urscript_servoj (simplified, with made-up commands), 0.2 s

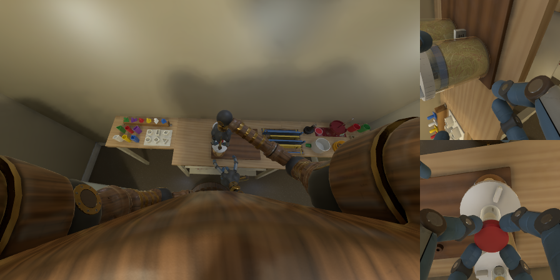R joints 68 30 -111 114 28 -101 21, 465 -110 250, 0 0 -100, 86 51 0, 38, tips 0 -27 179, 29 0 178, 0 32 179, -29 0 179. L joints 28 5 -123 77 -44 -89 155, 308 -135 107, 76 11 -64, -34 -77 -54, 97, tips 0 17 179, 100 0 179, 0 -100 179, -17 0 179. Torso joints 730. Camera 93 -7 1131, 40 -3 -92, -8 -100 0
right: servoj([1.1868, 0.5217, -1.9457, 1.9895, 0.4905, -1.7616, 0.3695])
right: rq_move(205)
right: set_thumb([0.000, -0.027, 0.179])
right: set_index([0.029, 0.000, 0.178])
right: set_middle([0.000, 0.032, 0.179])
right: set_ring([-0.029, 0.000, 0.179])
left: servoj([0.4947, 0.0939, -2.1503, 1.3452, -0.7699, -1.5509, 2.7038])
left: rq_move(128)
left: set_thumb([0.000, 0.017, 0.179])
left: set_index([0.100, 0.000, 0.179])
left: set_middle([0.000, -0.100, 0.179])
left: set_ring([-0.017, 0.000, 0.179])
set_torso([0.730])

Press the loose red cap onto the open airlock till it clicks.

right: servoj([1.1922, 0.5229, -1.9546, 1.9787, 0.4885, -1.7474, 0.3665])
right: rq_move(224)
right: set_thumb([0.000, -0.018, 0.175])
right: set_index([0.018, 0.000, 0.173])
right: set_middle([0.001, 0.019, 0.173])
right: set_ring([-0.016, 0.001, 0.173])
left: set_middle([0.000, -0.101, 0.178])
